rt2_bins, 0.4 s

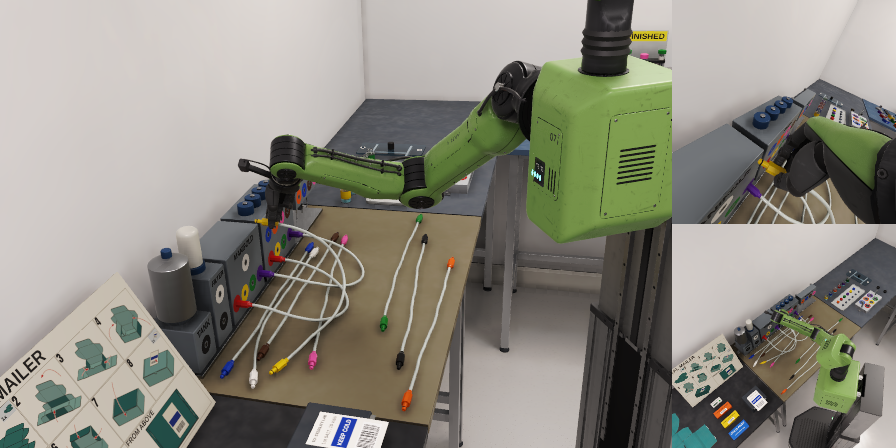R 481 -522 1055, 23 -9 -97, -31 -95 1, 8, tips 14 35 124, 24 59 125, 5 57 125, -10 44 55. Base. Camera 648 904 1720, -19 -88 -43, -97 24 -6

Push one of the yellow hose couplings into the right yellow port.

0 73 82 78 122 160 82 255 128 128 128 128 128 128 128 128 128 128 128 128 128 128 128
